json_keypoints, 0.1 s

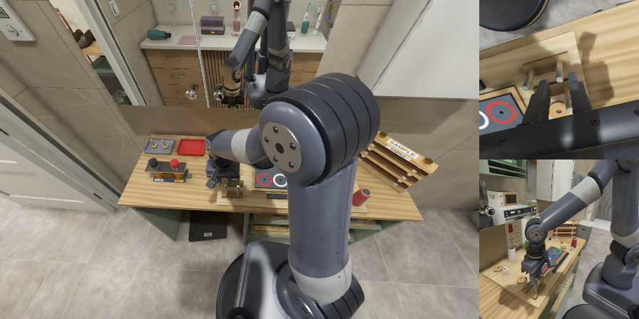R 329 302 116, 0 0 -100, -18 98 0, 26. Base. Camera 12 171 718, 58 14 -80, 23 -97 0
{"arm": {"points": [329.4, 301.5, 235.9, 333.1, 279.0, 115.8, 324.9, 324.1, 115.9]}, "base": [0.0, 0.0, 0.000]}

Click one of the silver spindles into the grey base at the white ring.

{"arm": {"points": [329.1, 301.4, 211.1, 332.8, 278.9, 91.1, 324.5, 324.0, 91.2]}, "base": [-0.1, 0.1, 0.000]}
